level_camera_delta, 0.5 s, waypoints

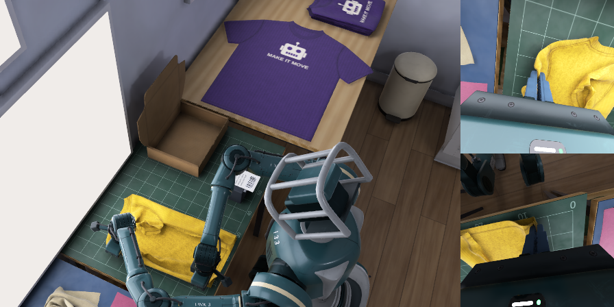R 7 1549 651, 0 100 1, -41 1 -91, 3. L -280 1530 751, -18 98 7, 41 0 91, 4. Base. Camera 1579, 5 79 61, 100 -6 0

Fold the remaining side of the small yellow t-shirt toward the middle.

R509488519500500500499 L514477530501500502498 B500500500
